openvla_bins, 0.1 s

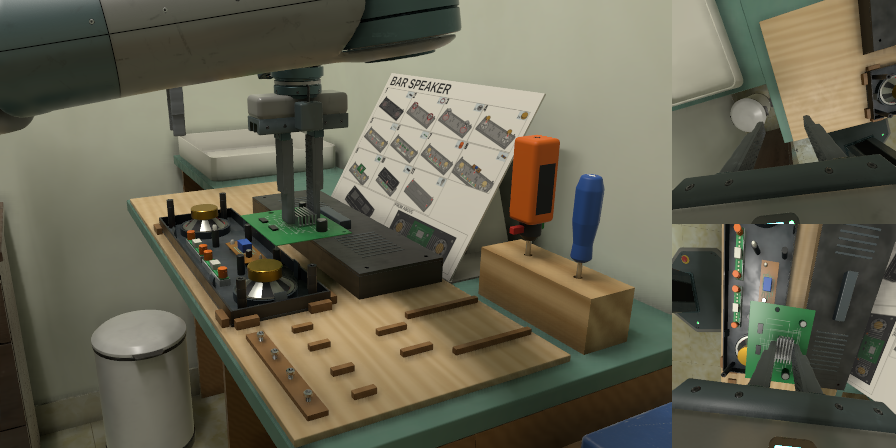R -50 -17 893, 1 95 31, 90 -14 42, 27. L -336 -205 1335, 1 95 31, 33 29 -90, 70. Base. Camera 1167, -1 -95 -31

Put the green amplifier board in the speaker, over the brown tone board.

113 126 138 128 128 128 33 128 128 128 128 128 128 139 128 128 128
